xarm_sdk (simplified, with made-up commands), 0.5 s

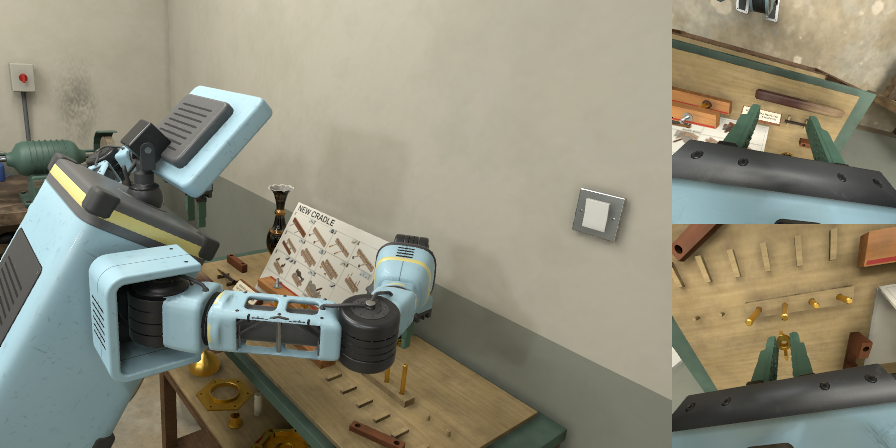R 576 -315 909, 1 -1 -100, -7 100 -1, 17. L 362 300 1039, 0 -2 -100, -1 100 -2, 62. Base. Camera -177 -1003 1487, 59 75 -30, 79 -60 7
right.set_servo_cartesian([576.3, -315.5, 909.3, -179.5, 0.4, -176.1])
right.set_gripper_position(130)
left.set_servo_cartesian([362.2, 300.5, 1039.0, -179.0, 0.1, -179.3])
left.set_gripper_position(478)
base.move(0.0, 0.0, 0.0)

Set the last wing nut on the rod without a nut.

right.set_servo_cartesian([547.9, -201.3, 931.1, -179.8, 0.0, -177.9])
right.set_gripper_position(1)
left.set_servo_cartesian([362.3, 300.3, 1038.9, -179.0, 0.1, -179.3])
